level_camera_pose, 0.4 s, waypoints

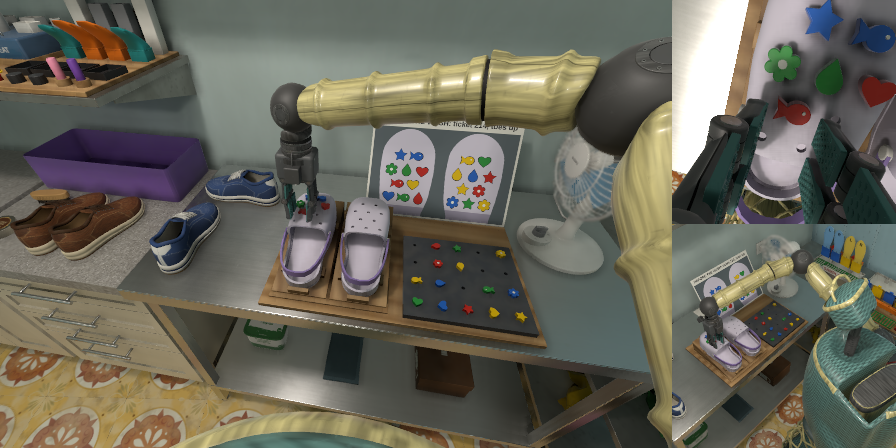R -82 445 548, -1 100 -6, 99 0 -16, 35. Base. Camera 615, 0 67 74, 100 0 0
R479611387499600494599500484035 B500500500

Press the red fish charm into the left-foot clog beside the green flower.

R479611386499599490599500484035
